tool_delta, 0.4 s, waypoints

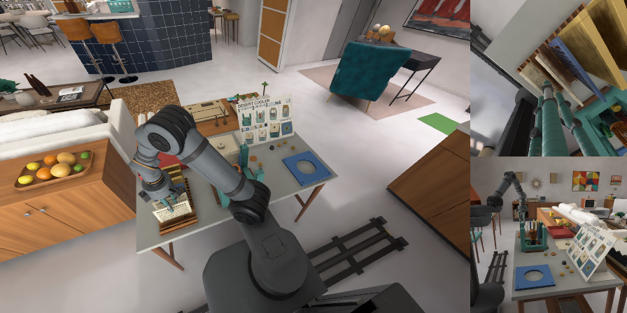R -291 717 354, 0 100 -1, -36 1 93, 32. Base. Camera 853, 0 74 67, 100 0 0

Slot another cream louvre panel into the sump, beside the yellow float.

R500500510500500500500 B500500500
